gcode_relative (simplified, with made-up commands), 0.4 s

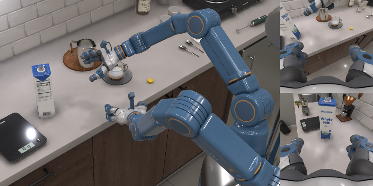R 617 -443 1105, 86 32 -39, 35 -94 0, 104, tips 0 -64 116, 15 63 118, -15 63 117. L 465 -241 1084, 34 -85 -39, -93 -37 0, 100, tips 0 62 116, 15 -61 117, -15 -60 118. Camera 396 1005 2240, 1 -76 -65, -100 -5 4

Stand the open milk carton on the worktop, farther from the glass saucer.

M2
